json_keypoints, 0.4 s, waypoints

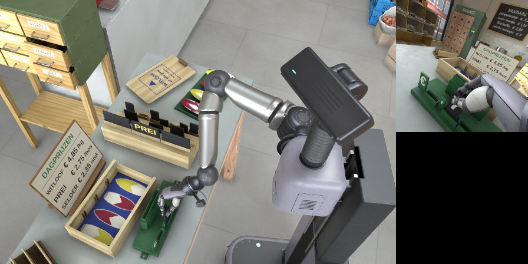R 460 38 926, 21 45 -87, 98 -7 20, 0, tips 14 32 104, 18 46 106, 2 43 104, -11 40 102. Base. Camera 294 584 2123, 6 -60 -80, -99 -11 0
{"arm": {"points": [435.0, -15.7, 1030.1, 450.1, 38.8, 923.7, 469.7, 37.3, 927.7], "thumb": [14.1, 32.2, 104.2], "index": [18.4, 45.5, 106.3], "middle": [2.2, 42.7, 104.0], "ring": [-10.6, 39.8, 102.5]}, "base": [0.0, 0.0, 0.000]}

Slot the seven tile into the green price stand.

{"arm": {"points": [434.5, -16.0, 1021.1, 449.7, 38.6, 914.8, 469.2, 37.1, 918.8], "thumb": [15.8, 65.1, 85.2], "index": [15.3, 22.6, 94.0], "middle": [3.6, 35.4, 99.6], "ring": [-9.3, 34.9, 100.2]}, "base": [-0.2, -0.1, 0.000]}
